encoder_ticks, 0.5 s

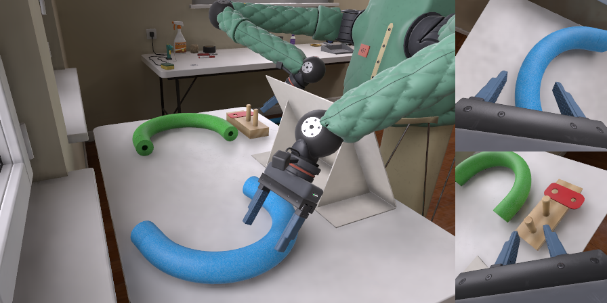R joints 97 22 -111 139 -122 114 151, 525 -58 113, 59 -41 -69, -57 -82 0, 44. L joints -42 120 15 108 -119 37 78, 787 579 89, 55 17 -82, 31 -95 0, 84. Torso joints 554. Base. Camera 1000 1052 497, -26 -87 -43, -96 28 0
3151,2300,784,3635,658,3347,3764,44,1568,3417,2216,3276,690,2470,2935,84,554,0,0,2048

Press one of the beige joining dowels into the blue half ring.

3197,2306,687,3606,624,3252,3766,44,1472,3426,2252,3244,620,2448,2994,84,554,0,0,2048
